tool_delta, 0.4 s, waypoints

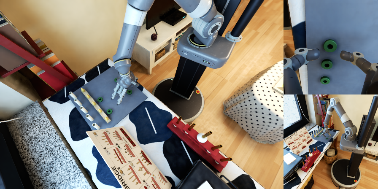R -122 777 486, 0 100 0, -67 0 -74, 43, tips 0 -36 159, 30 125 157, 0 31 160, -30 122 159. Base. Camera 831, -4 87 50, 100 4 0

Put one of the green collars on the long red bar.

R500499532500500500486t500510499i500499501m500493501r500502497 B500500500
